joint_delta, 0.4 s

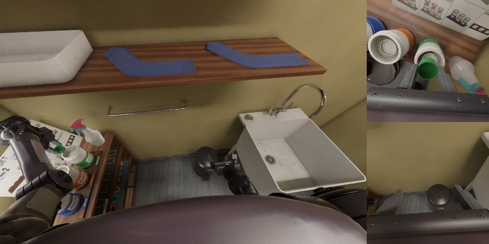R joints -14 63 -62 121 49 -33 41, 364 -242 984, 78 0 -62, 0 -100 0, 104. L joints 35 29 34 50 4 -94 58, 498 626 1041, -1 0 -100, 97 26 -1, 41. Torso joints 946. Base. Head -7 53. Camera 136 -14 1649, 60 -7 -80, -12 -99 0

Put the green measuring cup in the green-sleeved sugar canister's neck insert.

R504499503496491497506500 L505501496491501504502497 B499500500
